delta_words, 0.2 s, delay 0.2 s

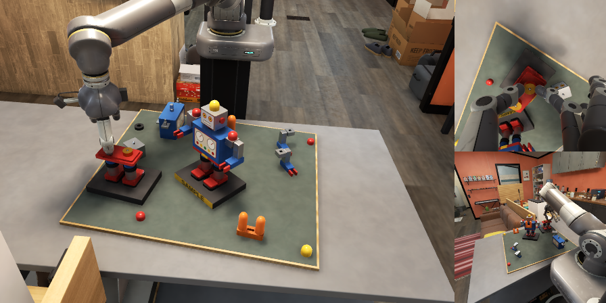R -286 591 799, 0 100 2, -30 -2 95, 19, tips 0 -23 175, 30 114 165, 0 19 177, -30 114 165. Base. Camera 752, 3 60 80, 100 -5 0

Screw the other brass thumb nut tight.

R left 1 up 2 tipaway 0 open 5t500497500i500501499m500503500r500502499 B500500500
